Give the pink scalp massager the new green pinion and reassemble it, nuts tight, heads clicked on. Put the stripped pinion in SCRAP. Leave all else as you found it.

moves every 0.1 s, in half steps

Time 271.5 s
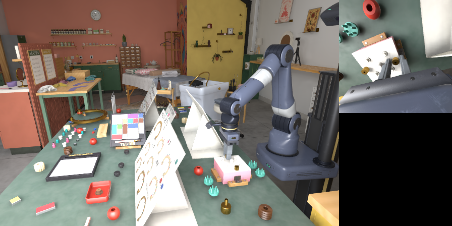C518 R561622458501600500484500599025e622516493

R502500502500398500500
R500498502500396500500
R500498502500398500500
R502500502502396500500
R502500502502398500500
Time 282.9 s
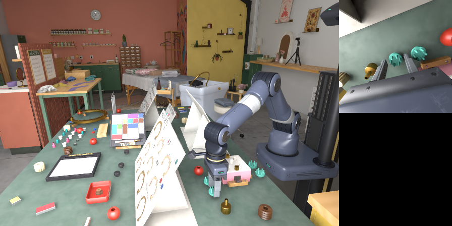C518 R537634416500600500487500599048e598542465

R502520502
R502510502
R502500502
hold
hold
R502498502500500500460
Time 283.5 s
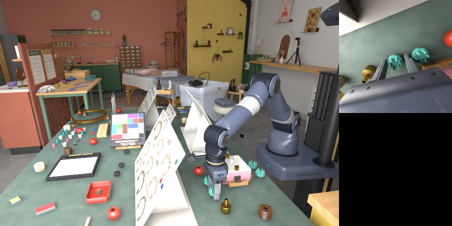C518 R537636416500600500487500599048e597542465

R502498502500500500460
R502498500500500500460
R502498500500500500490
R502498502500500500490
R500498502500500500490
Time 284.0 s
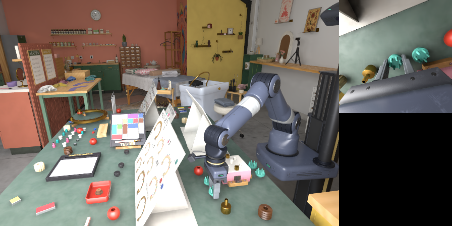C518 R537636415501600500487500599036e597543465

R500484502
R502460502
R502434502
R502418502
R509414511
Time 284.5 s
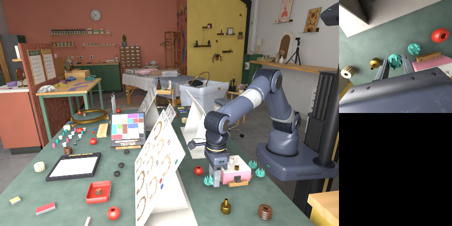C518 R537621416500600500487500599036e600539467

R523424527
R538446544
R550474560
R557494568
R561498573
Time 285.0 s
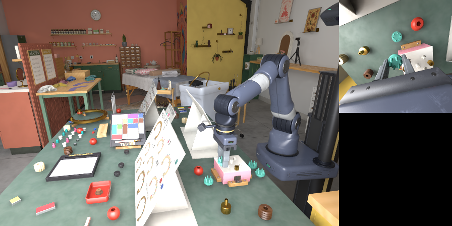C518 R549612430500600499487501599036e611525478

R554502564
R541508549
R525510531
hold
R502498504
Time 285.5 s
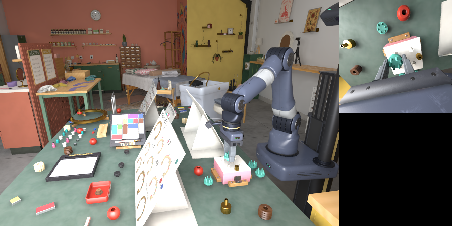C518 R557613439500600500487500599036e619519485

hold
hold
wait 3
R502518502
R500534502
R500532500
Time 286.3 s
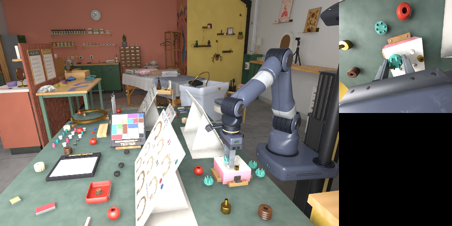C518 R557618439501600500487500599036e617520484

R500522500
R502510502
hold
hold
R502514502
R500520502
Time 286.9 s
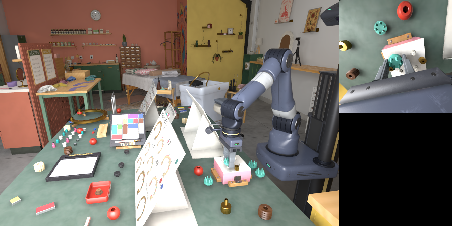C518 R557620439500600500487500599036e617520484

R500528502
R500532502
hold
hold
R502512502
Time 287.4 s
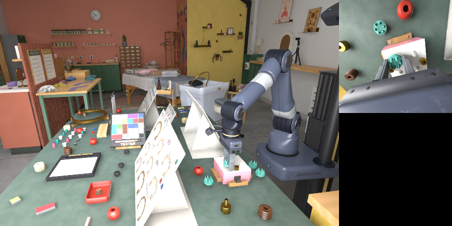C518 R557621439500600500487501599036e616521483

R502502502
R502496502
R502492502
hold
R500494502
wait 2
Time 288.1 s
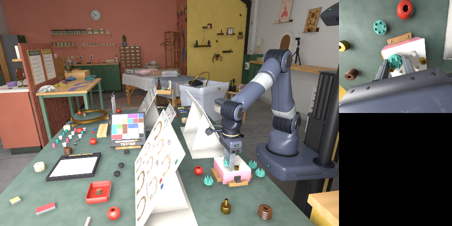C518 R557621439501600500487500599036e616521484

R500494502500500500510
R500494502500500500506
hold
hold
R502486502
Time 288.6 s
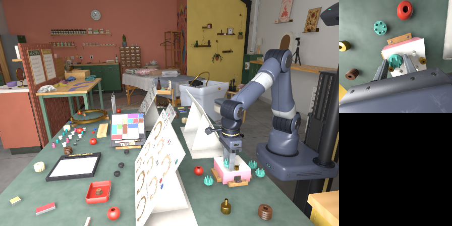C518 R557620439501600500487500599042e616520484

R502462502
R486452497
R457460485
R432478477
R420494473
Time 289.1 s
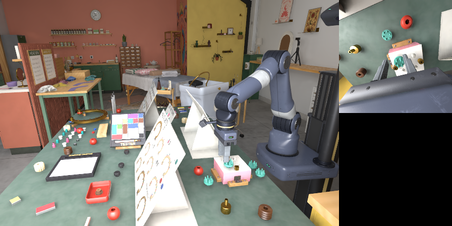C518 R548611436501600500487500599042e613523482

R426518476
R444548482
R467562490
R488558497
R500540500
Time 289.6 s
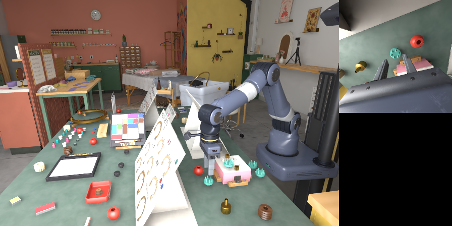C518 R535623431501600500487500599042e600533475

hold
R502500502
hold
hold
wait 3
R502514502500502500506
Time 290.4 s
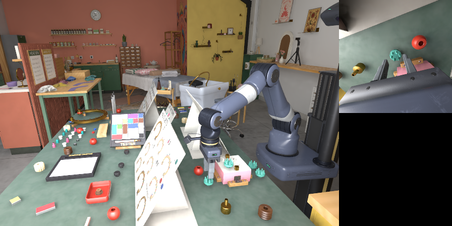C518 R535625431501600500487500599042e600534475

R504530502
R502534502
R502530502
R502528502
R502524502
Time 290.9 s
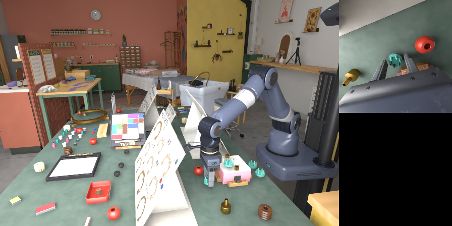C518 R535635431501600500488500599048e598536473

R502512500
R502504502
hold
hold
R502498502500500502460
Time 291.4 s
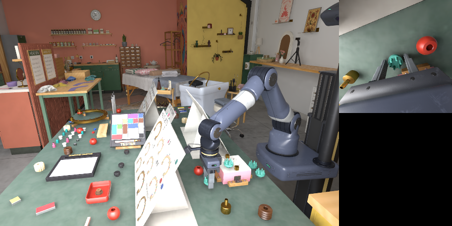C518 R535636431501600500488500599047e597537473

R502498502500500502460
R502496500500500500460
R500496502498500500490
R500494502498500500490
R502472502500500500490
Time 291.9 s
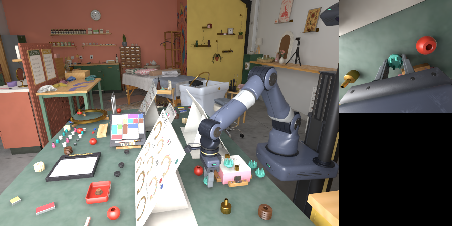C518 R535635431501600500488500599036e597537473

R502444502
R502422502
R504410504
R515412514
R527424527
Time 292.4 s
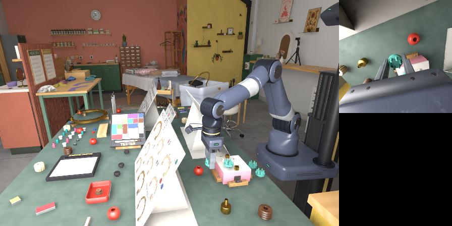C518 R537614433500600500488500599036e603530477

R545452547
R558482562
R565496569
R565502567
R549514551
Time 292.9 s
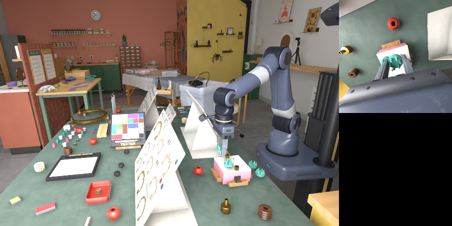C518 R553610449500600499488501599036e618518489

R531524531
R514518516
hold
hold
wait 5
R500518502
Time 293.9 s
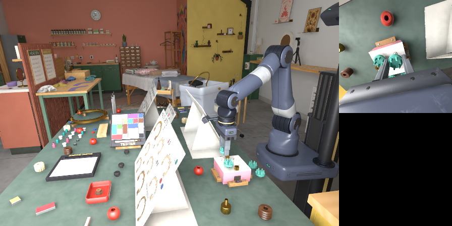C518 R555613452501600500488500599036e620517491

R500534502
R502534502
R502522500
R500510500
R500506502
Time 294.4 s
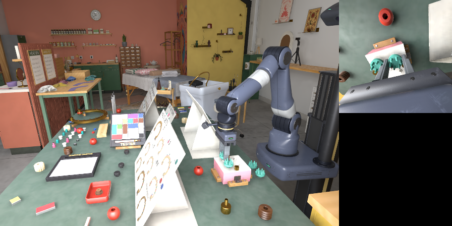C518 R555620452501600500488500599036e618518490

hold
hold
R500514502
R500522502
R500528502
R500530502
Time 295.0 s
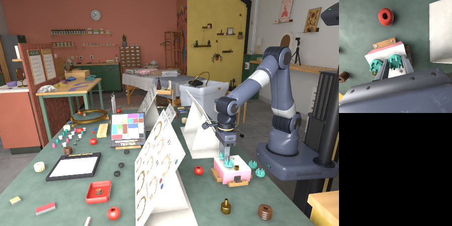C518 R555621452500600500488500599036e617518489

R500526502
R500522502
R500512502
R502502502
R502496502
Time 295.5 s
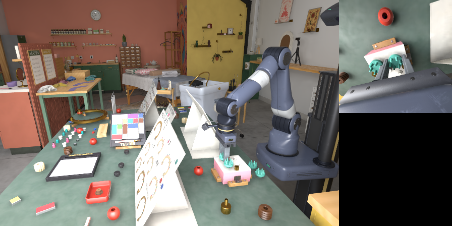C518 R555621452500600500488500599036e618518490

R500494502
R500492502
hold
hold
R500494502500500500510
R500494502500500500506
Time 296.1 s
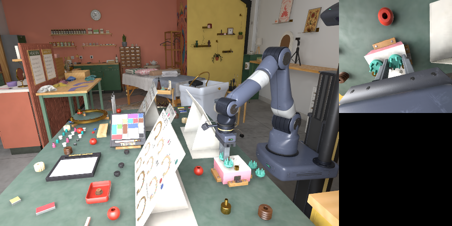C518 R555621452501600500488500599040e617518490

hold
hold
R502484500
R502458500
R523448496
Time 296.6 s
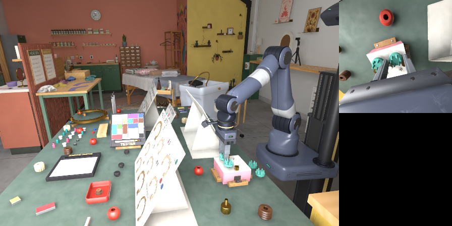C518 R555616452501600500488500599042e619517491

R556464488
R583484481
R593494478
R597498478
R597500476
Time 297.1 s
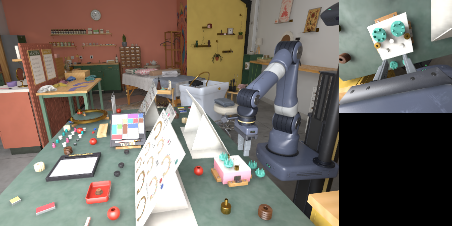C518 R574611447500600500488500599042e634512495

R585516479
R568544483
R545560489
R519562496
R504546500
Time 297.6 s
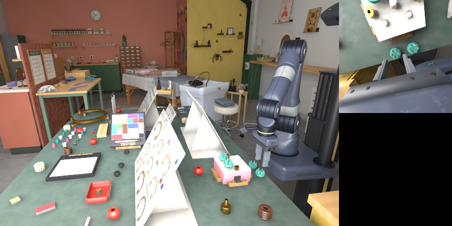C518 R592623442500600500488500599042e636512493

R500520502
hold
hold
hold
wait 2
R500516502500498500506
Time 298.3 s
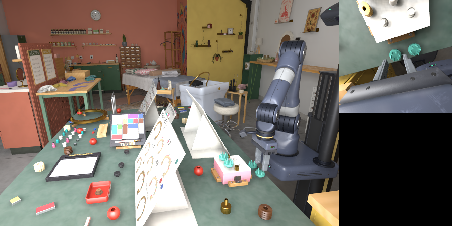C518 R592625442501600500488500599042e635512492

R500530500
R500532500
R500530502
R500530502
R502526502
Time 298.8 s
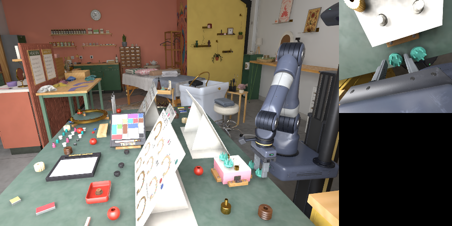C518 R592633442501600500487500599048e631514487

R502514502
hold
R500500502
hold
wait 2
R500498502498500500460
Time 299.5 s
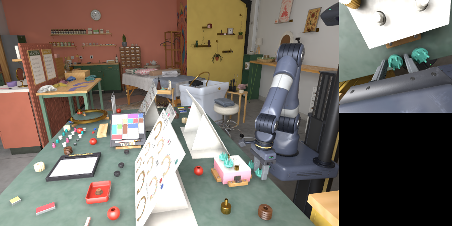C518 R592636442501600500487500599048e630515486

R500498500498500500460
R502500502500500500460
R502500502500500500490
R502500502500500500490
R500500502500500500490
R500486502500500500490
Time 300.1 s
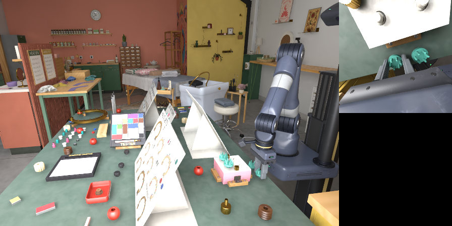C518 R592636442501600500487500599036e630515486

R500460502
R500434502
R502416502
R488414501
R462428500
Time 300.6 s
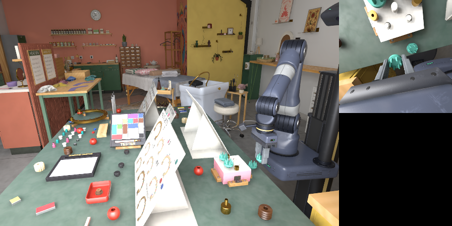C518 R591618442501600499487501599036e638511495

R436452497
R418480495
R420500495
R436510497
R460508500
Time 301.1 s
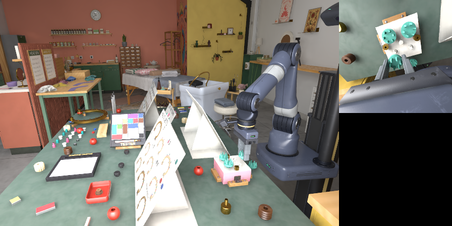C518 R571613441501600500487501599036e628514490

R484504502
R498500502500500502500
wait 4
R500498502
hold
hold
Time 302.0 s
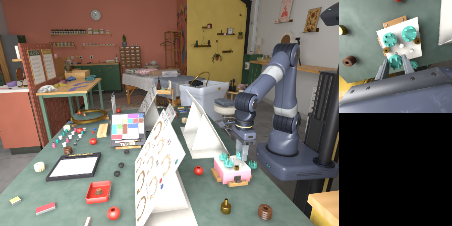C518 R570613441500600500487500599036e627515489

hold
R500516502
R500534502
R500534502
R500522502
R500510502
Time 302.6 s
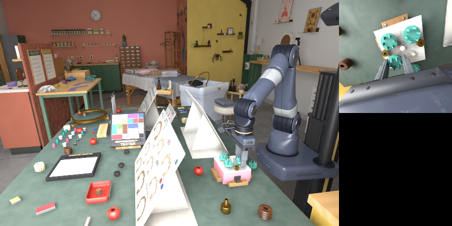C518 R569619441501600500487500599036e625516488

hold
hold
R500512502
R500520502
R500526502
